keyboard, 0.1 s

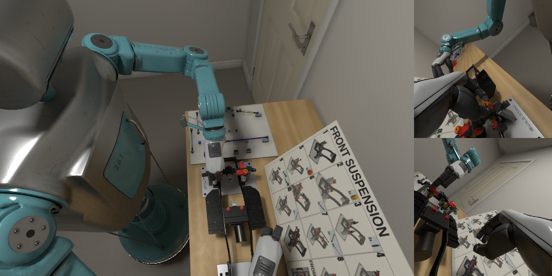R 126 587 79, 37 82 43, 32 -55 77, 12, tips 15 33 124, 21 60 125, 4 60 125. L -13 618 274, 1 100 -3, -11 3 99, 2, tips 13 -34 124, 19 -57 125, 7 -45 69. Base. Camera 732, -5 83 55, 100 6 0

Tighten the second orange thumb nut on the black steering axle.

R> x1 L> x2
